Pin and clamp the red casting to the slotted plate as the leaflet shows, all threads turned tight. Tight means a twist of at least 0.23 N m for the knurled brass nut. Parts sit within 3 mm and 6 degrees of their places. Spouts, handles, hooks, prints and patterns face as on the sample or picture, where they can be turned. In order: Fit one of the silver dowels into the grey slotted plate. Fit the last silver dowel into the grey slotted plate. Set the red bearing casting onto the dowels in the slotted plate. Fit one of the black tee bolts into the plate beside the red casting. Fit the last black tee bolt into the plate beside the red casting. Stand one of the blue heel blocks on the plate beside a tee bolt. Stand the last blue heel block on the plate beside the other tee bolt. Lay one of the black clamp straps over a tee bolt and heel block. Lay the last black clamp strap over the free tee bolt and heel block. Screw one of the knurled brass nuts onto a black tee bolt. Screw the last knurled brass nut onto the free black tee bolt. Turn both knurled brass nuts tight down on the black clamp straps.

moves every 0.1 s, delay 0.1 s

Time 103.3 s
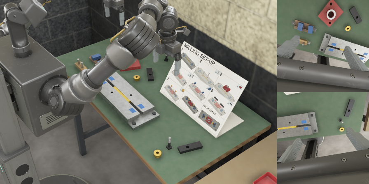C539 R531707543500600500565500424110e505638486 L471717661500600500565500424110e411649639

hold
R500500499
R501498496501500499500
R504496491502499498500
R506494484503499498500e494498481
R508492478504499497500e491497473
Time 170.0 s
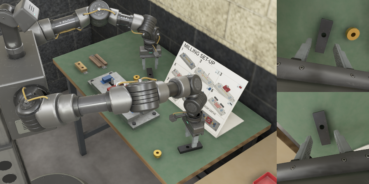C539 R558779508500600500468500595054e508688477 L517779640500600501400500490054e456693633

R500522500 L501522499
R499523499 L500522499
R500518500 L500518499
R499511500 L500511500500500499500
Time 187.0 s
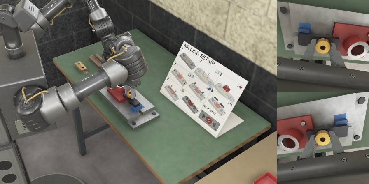C539 R492769573501600500559500420034e498682515 L469769607500600500545500411033e437661645

hold
R500502501500500501511 L500502500500500500511
Re499498501
hold
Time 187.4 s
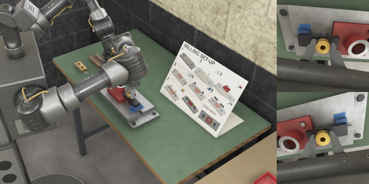C539 R492769573500600501559500419034e498682515 L469769607500600500544500410033e437661645

R499502500
R499501500500497500500 L500500500500496500500
R500500499500477500500 L500499499500476500500e500499499
R500499499499456500500 L500499499500455500500
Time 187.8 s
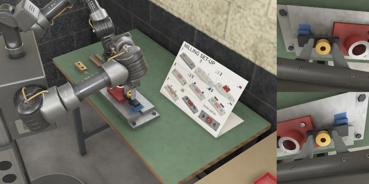C539 R492770573500600501563501422045e497681515 L469769607500600500549500413044e438662645

R500499500499444499500 L500499500500443500500
R500499501500441499500e494486503 L500500501500441500500
R500500501500440500500 L500500501500441500500
R500500500499442500500 L500500500500442500500e500504504
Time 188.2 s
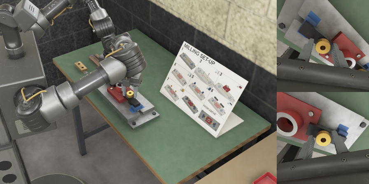C539 R492769573501600500600499490045e495676516 L469769607500600500597500474044e438664647

R500500499499442500500 L500500499500441500500
R500499499500441500500e492485503 L500500499500441500500
R500500500500441500500 L500500500500441500500
R499500500500441500500 L499500500500441500500e500504504
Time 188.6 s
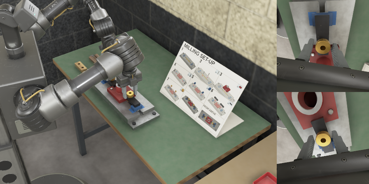C539 R492769573501600500574500567045e492671518 L469769606500600500584500554044e438666649

R500500500500441500500 L500500500500441500500
R500499500500442500500e490486505 L500500500500442500500
R500499500500442499500 L500500500500442500500
R500499500500442499500 L500499500500442500500e500504502
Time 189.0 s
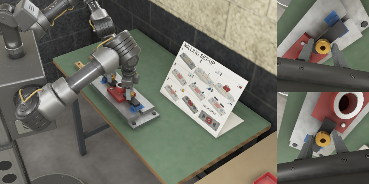C539 R492769573501600500499500600045e488665520 L469769607500600499515501599044e438669651

R500500500500442500500e498497501 L499500500500441500500
R500500500500442500500 L500500499500442500500
R500500500500441500500e501501499 L500500499500442500500
R500500500500441500500e502502499 L500500500500441500500
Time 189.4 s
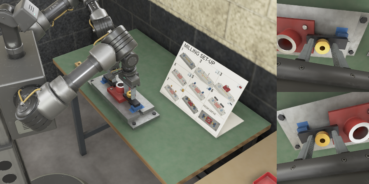C539 R492769573501600501425500566045e487664520 L469769606500600499436501577044e438671652

R499500500500442500500e501501499 L500500500500442500500
R499499500500442500500e500500500 L500500500500442500500
R500500499500441500500 L500500500500441500500
R500500499500442500500e501501500 L500499500500442500500e501503501
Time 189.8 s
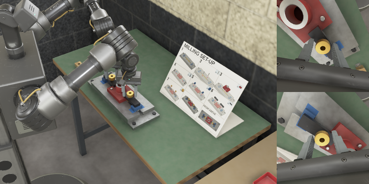C539 R492769573500600501401500488045e487664520 L469769607501600500400501504044e438673653

R500500500500441500500e501501500 L500500500500441501500
R500500500500442500500e502503500 L500500500500442501500
R500500500500442500500e500501500 L500500500500442500500
R500500500500442500500e499500501 L500499500500442500500
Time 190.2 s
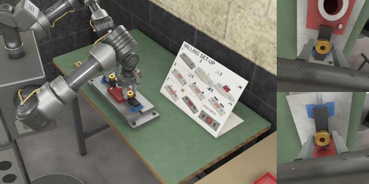C539 R492769573499600501435500424045e488664520 L469769607500600500423500436044e439674653

R500499500500442500500 L499500500500441500500
R500499500500446500460 L499500500500445500460
R499500500500464500460 L499500500500464500460
R500500500500486500460 L500499500500486500460
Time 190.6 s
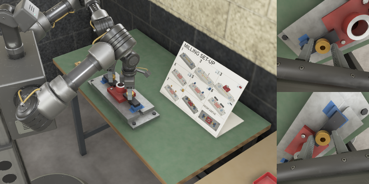C539 R492769573499600500510500401045e486662521 L468769607500600500495500400040e439677654

R500500500500498500466
R500500500500504500500 L500500499500504500500
R500500500500524500500 L500500499500524500500e500494497
R500500500500545500500 L500500500500546500500
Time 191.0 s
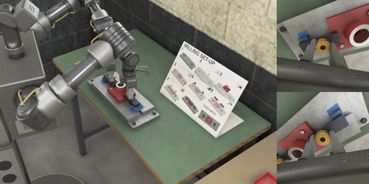C539 R492769573499600500521500402034e485662521 L469769607500600500506500400033e439677655

R500500500500557500500 L500500500500557500500
R500500500500559500500 L500500500500559500500
R500500500500559500500 L500500499500559500500e499494498
R499500499500559500500 L500500499500559500500
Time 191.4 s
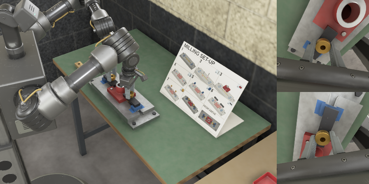C539 R492769574499600500442500419034e490667518 L469769607500600500430500429033e439674654

R499500499500560500500 L500500499500560500500
R499500499500559500500 L500500499500559500500e499494498
R499500499500559501500 L500500499500559500500
R499500499500559501500 L499500499500559500500
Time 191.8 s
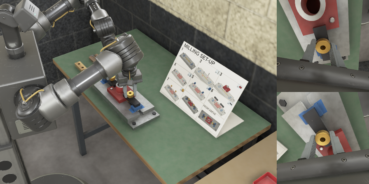C539 R492769574501600501400501491034e494673516 L469769607500600500400500506033e438672652

R499500499500559501500 L499500499500559500500e499494497
R498500499499559501500 L499500499500560501500
R498500499500559501500e504510499 L499500500500559501500
R498500499500559501500 L499500500499559500500
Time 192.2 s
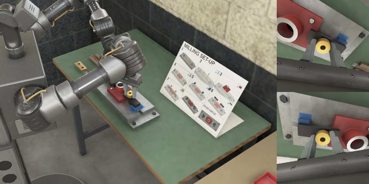C539 R493769573501600501427500568034e496678515 L469769607500600500439500579033e438670651

R498500499500559501500e500502502 L499500500499559500500e499496497
R498500500499558501500e498499503 L499500500500559500500
R498500500500559501500e498498503 L499500500500560500500
R498500500500559501500e500500500 L499500500500559500500
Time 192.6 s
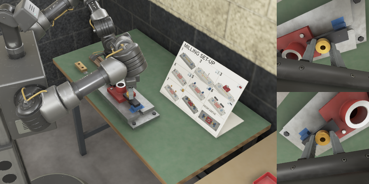C539 R493769573502600500503500600034e496679516 L469769607500600500520500598033e438668650

R498500500500559501500e499498501 L499501500500558500500
R498501500500559501500 L499501500500559500500
R498501501500560500500e500500500 L499501500500560500500
R498501501501559501500e500500500 L500501500500559500500
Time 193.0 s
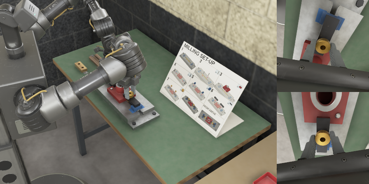C539 R493770573501600499570500571034e496679516 L469769606500600500581500559033e438666649

R498501501501559501500e499497500 L500501500500560500500
R499501501501559500500 L500501500500559500500
R499501501501559500500e501502499 L500501500500559500500e500493494
R499501501501559501500e501502499 L500501500500559500500
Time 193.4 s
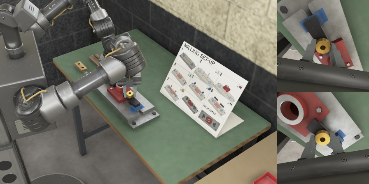C539 R492770573501600499599499484034e496679516 L468769606500600500595500469033e438663646

R500501501501560501500 L500501500500560500500
R500501501501556500500 L500501500500556500500
R500501501500536500500 L500501500500536500500
R500501501500514500500 L500501500500514500500
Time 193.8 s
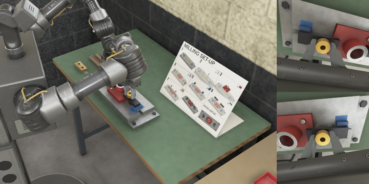C539 R492770573500600499557500418034e497682516 L468769607500600501544501410033e438661645

hold
hold
R500501501501500500511 L500501500500500500511
hold
